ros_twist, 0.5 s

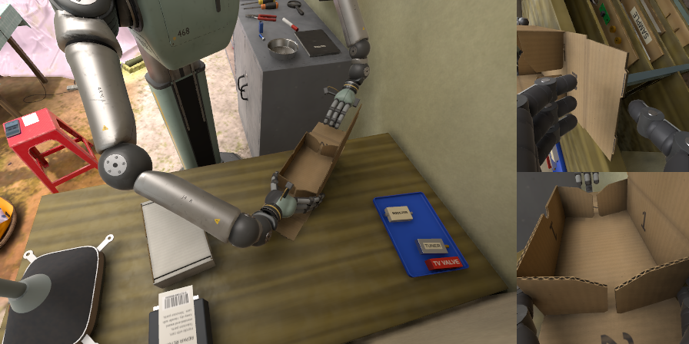R 548 3 35, -17 92 -34, 98 19 0, 126, tips 0 -75 144, 23 85 139, 0 85 139, -23 83 142. L 450 339 19, 21 -79 -58, -15 55 -82, 51, tips 0 35 145, 23 -34 147, 0 -34 146, -23 -34 147. Base. Camera 732 -359 674, -40 40 -82, 69 73 2

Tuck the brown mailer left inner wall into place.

right_twist: {linear: {x: 0.000, y: 0.000, z: 0.000}, angular: {x: 0.00, y: 0.00, z: 0.00}}
right_gripper: {position: 0.126}
right_thumb: {thumb_x: 0.000, thumb_y: 0.000, thumb_z: 0.000}
right_index: {index_x: 0.000, index_y: 0.000, index_z: 0.000}
right_middle: {middle_x: 0.000, middle_y: 0.000, middle_z: 0.000}
right_ring: {ring_x: 0.000, ring_y: 0.000, ring_z: 0.000}
left_twist: {linear: {x: 0.024, y: -0.068, z: 0.111}, angular: {x: -0.02, y: -0.01, z: -0.01}}
left_gripper: {position: 0.051}
left_thumb: {thumb_x: 0.000, thumb_y: 0.000, thumb_z: 0.000}
left_index: {index_x: 0.000, index_y: 0.000, index_z: 0.000}
left_middle: {middle_x: 0.000, middle_y: 0.000, middle_z: 0.000}
left_ring: {ring_x: 0.000, ring_y: 0.000, ring_z: 0.000}
cmd_vel: {linear: {x: 0.000, y: 0.000}, angular: {z: 0.000}}
